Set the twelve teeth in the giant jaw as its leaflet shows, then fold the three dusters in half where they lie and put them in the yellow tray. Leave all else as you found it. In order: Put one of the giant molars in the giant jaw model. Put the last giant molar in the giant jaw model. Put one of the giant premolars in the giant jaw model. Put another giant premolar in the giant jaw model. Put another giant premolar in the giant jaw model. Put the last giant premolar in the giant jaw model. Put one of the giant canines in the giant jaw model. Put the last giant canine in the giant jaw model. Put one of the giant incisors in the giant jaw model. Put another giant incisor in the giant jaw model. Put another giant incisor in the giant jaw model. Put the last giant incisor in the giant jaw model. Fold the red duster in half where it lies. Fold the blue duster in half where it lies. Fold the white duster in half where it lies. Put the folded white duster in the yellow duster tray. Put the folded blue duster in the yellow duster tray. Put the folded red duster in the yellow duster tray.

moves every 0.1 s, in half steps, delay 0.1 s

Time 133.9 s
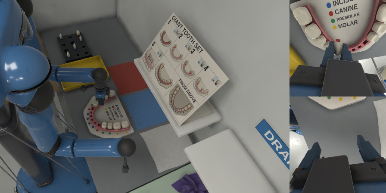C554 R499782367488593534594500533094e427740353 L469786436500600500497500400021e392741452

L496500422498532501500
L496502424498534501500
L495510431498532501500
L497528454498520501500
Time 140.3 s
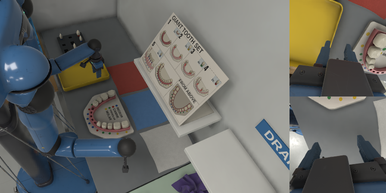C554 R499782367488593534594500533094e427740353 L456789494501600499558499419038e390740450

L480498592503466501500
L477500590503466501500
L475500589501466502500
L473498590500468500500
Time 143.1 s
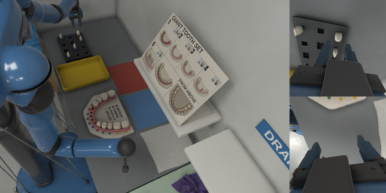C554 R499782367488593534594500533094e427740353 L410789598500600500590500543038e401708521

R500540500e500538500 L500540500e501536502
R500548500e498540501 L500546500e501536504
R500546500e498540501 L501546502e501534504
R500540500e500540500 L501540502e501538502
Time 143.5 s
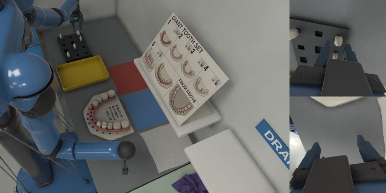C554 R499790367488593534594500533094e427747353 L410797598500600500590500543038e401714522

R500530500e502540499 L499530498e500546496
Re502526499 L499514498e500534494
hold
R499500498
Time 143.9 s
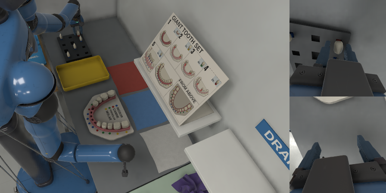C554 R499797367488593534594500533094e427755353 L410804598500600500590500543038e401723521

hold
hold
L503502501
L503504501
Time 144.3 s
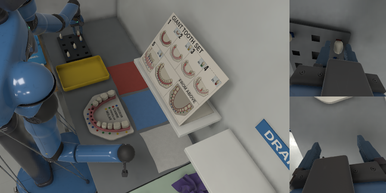C554 R499797367488593534594500533094e427755353 L410804598500600500590500543038e401723521

L502506499
L500506500
hold
hold
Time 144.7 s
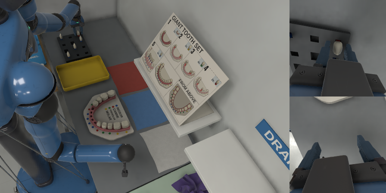C554 R499797367488593534594500533094e427755353 L410805598500600500590500543038e402722522

L499500498500498500462
hold
hold
hold
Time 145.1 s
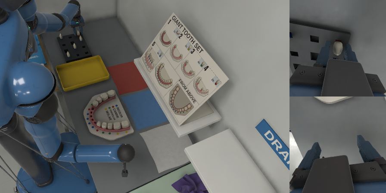C554 R499797367488593534594500533094e427755353 L410805598500600500590500544038e402722522

hold
hold
hold
hold
R500494500 L500494500
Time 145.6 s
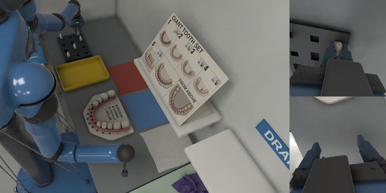C554 R499797367488593534594500533094e427755353 L410805598500600500590500544021e402722522

R500482500e500482500 L500482500e501482502
R500466500e500464500 L500466500e501460502
R500454500e500456500 L500452500e500456500
R500452500e502458499 L499450498e501462497
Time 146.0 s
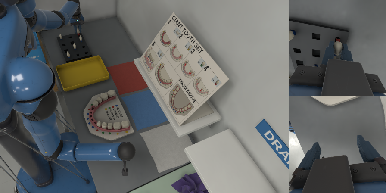C554 R499791367488593534594500533094e427751353 L410800598500600500590500544021e402718522

R500454500e500460500 L500452500e499462498
R500462500e500460500 L500464500e501456502
R500478500e498468501 L500480500e500462506
hold
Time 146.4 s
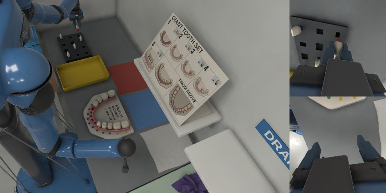C554 R499782367488593534594500533094e427742353 L410791598500600500590500544021e402709522

hold
hold
hold
hold
L499490498
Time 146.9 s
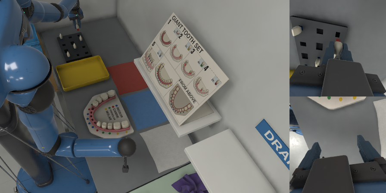C554 R499782367488593534594500533094e427740353 L410790598500600500590500544021e402707522

L500480496500502500500
L509478479500504500500
R499500498 L520480458500506500500
L530488433500510500500
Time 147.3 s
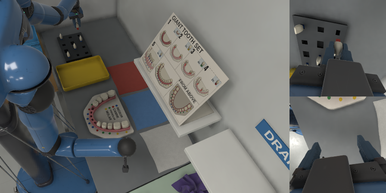C554 R499781367488593534594500533094e427740353 L411787596500600500591500542021e402712518

L536494417498512501500
L541500411498512501500
L541502411500512500500
L539502414500512500500
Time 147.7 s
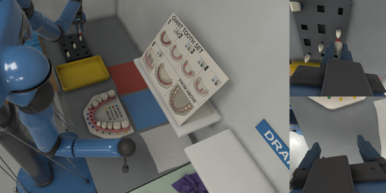C554 R499782367488593534594500533094e427740353 L419785579500600500594500535021e403726501

L539500414498512501500
L539500412498514501500
L538502410497514499500
L535502409497512499500
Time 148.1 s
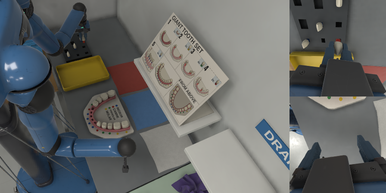C554 R499782367488593534594500533094e427740353 L428785560500600501597500525021e404734484

L534500410500512500500
L532500410500512500500
L529500409498510501500
L527502410497512499500
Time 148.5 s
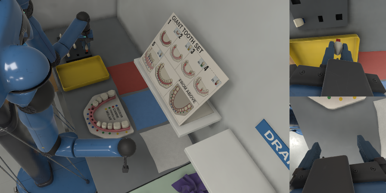C554 R499782367488593534594500533094e427740353 L435785540500600501599500516021e401739468

L525502409499512498500
L522500408500512500500
L522500408500514500500
L522502408497514499500
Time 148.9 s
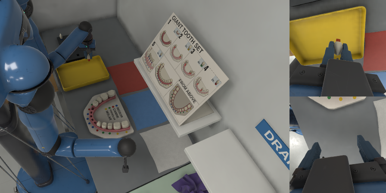C554 R499782367488593534594500533094e427740353 L441786519500600501600500507021e396740455

L520502408497514499500
L518502407499514498500
L518502407500512500500
L518500407498512501500
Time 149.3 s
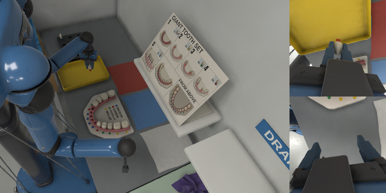C554 R499782367488593534594500533094e427740353 L446786499500600501600500496021e387740446

L517500405497514499500
L515502406497512499500
L515502406497512499500
L515502406497512499500
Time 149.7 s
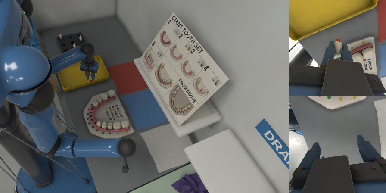C554 R499782367488593534594500533094e427740353 L449786478500600501599500486021e378739445

L515502406498512501500
L515502406498512501500
L517502405497512499500
L517502405497514499500
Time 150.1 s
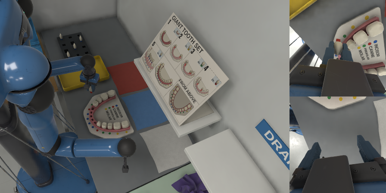C554 R499782367488593534594500533094e427740353 L452786457499600501597501477021e374738451

L515508411497512499500
L509530441498508501500
L507548474
L503544492
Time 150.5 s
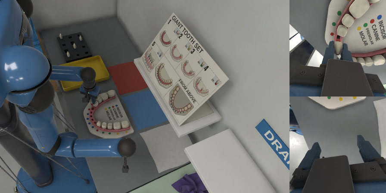C554 R499782367488593534594500533094e427740353 L455789439500600500595501469021e378739455

L501528497499500498500
L500512500
hold
hold
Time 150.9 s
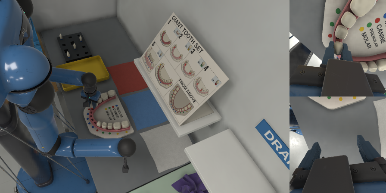C554 R499782367488593534594500533094e427740353 L456796438500600500595500468021e378739456

hold
L500502500500498500500
L498504501
L498506501500498500500
L500506500
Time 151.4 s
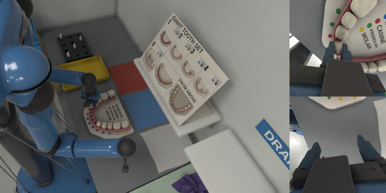C554 R499782367488593534594500533094e427740353 L455797438500600500595500469021e377739456

L500506500
L500506500
L500506500
L500504500
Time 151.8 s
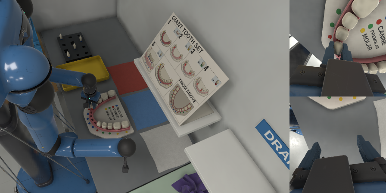C554 R499782367488593534594500533094e427740353 L455798438500600500595500470021e377739456

hold
hold
L500504500
L500506500
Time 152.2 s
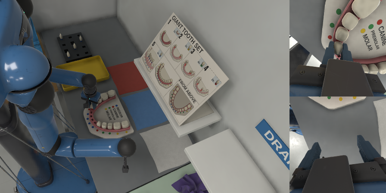C554 R499782367488593534594500533094e427740353 L455799438500600500595500470021e378739456

L500510500
L500512500
L500514500
L500514500
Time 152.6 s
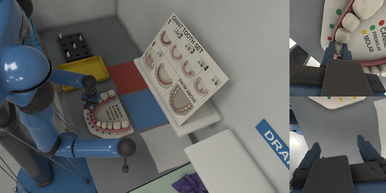C554 R499782367488593534594500533094e427740353 L456802438500600500595500470021e378739456

L500510500
L500506500
L500506500
hold
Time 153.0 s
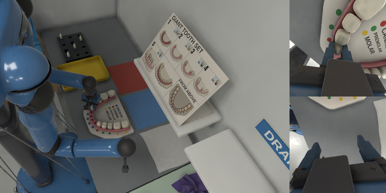C554 R499782367488593534594500533094e427740353 L456803438500600500595500470021e378739455

hold
L500506500500500500511
hold
hold
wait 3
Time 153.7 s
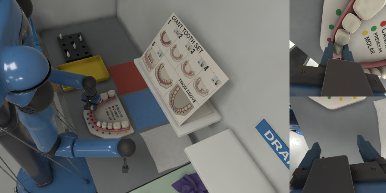C554 R499782367488593534594500533094e427740353 L456804438500600500595500470031e378739456

hold
hold
L498488501
L498474501
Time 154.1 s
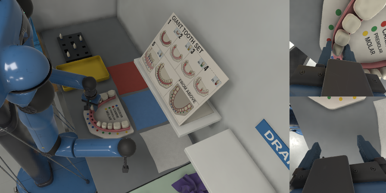C554 R499782367488593534594500533094e427740353 L456804438500600500595500470032e378739456

L500456500
L501444504
L501450523500496500500
L501464547500492500500
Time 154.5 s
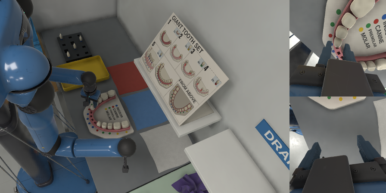C554 R499782367488593534594500533094e427740353 L456793439500600500595500470032e377739456

L500482573501488502500
L501494592501486502500
L504498597500486500500
L504498599502486499500
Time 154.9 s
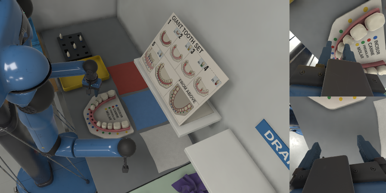C554 R499782367488593534594500533094e427740353 L456790456500600499598500479032e376739451

L502498600502484499500
L502500598503484501500
L502500598503484501500
L500498599502484499500
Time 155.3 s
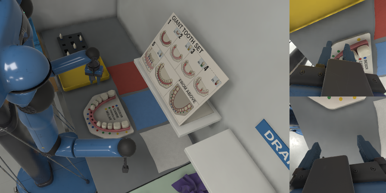C554 R499782367488593534594500533094e427740353 L456789478500600499600500491032e382740448

L493498599502484499500
L489500599503482501500
L482500597503482501500
L472498594501482502500
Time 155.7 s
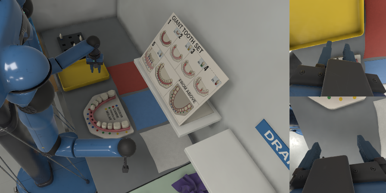C554 R499782367488593534594500533094e427740353 L454789500500600499600500504032e391741450

L462498590501480502500
L452500585502482499500
L441500579502484499500
L431500570503482501500
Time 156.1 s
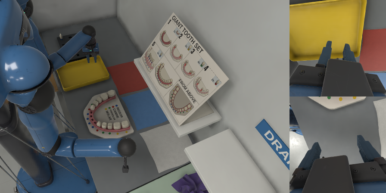C554 R499782367488593534594500533094e427740353 L444789519501600499598500518032e396740456

L422500558503482501500
L416500548501484502500
L413500542501486502500
L410502539501486502500
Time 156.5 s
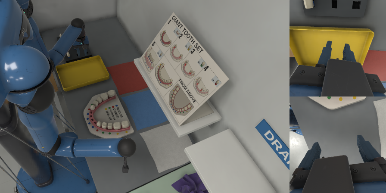C554 R499782367488593534594500533094e427740353 L427789532500600499595500530032e396740458

L410502539501484502500
L418502536501484502500
L434508528501488502500
L452516521501492502500
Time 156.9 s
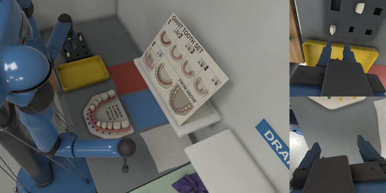C554 R499782367488593534594500533094e427740353 L408790539500600499591500541032e395740461

L475526512
L491534504
L498536501
L500536500
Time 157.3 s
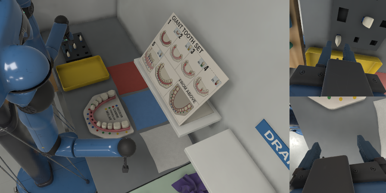C554 R499782367488593534594500533094e427740353 L403796541500600499590501543032e395740462

L502536499502500499500
L500534500
L500526500
L500516500
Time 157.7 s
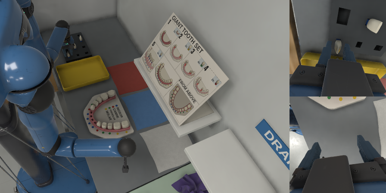C554 R499782367488593534594500533094e427740353 L403804542500600500590500543032e395740462

L500506500
L500502500
hold
hold
L500500500500500500469
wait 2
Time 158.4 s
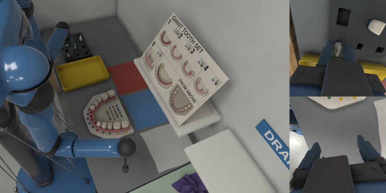C554 R499782367488593534594500533094e427740353 L403805542500600500590500543032e395740462

hold
hold
hold
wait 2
L500490500
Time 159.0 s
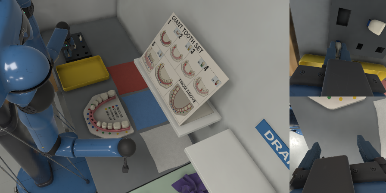C554 R499782367488593534594500533094e427740353 L403805542500600500590500543015e395740462

L500478500
L499460498
L499446498
L500440500
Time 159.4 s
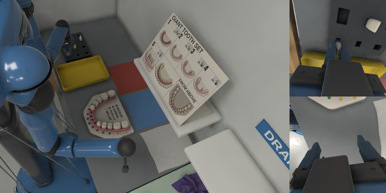C554 R499782367488593534594500533094e427740353 L403800542500600500590500543015e395740462

L504440499
L517450489498508501500
L533464481498518501500
L549480472500528500500
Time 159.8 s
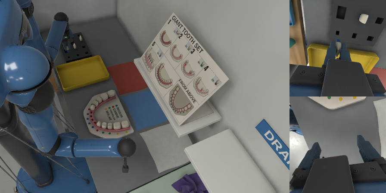C554 R499782367488593534594500533094e427740353 L405788540500600500591500541015e395740462

L560494466499532498500
R500500500 L563498465499532498500
L563498465500534500500
L563500465500534500500
